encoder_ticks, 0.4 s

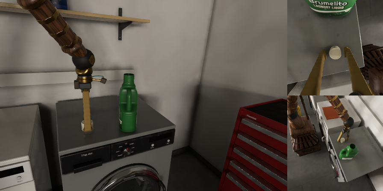R joints -42 25 109 0 46 -130, 591 520 34, 0 0 -100, -13 -99 0, 84. Camera 477 -267 457, 45 83 -33, 89 -46 6
1566,2335,3283,2049,2574,565,84

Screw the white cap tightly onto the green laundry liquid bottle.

1566,2339,3287,2049,2566,565,44
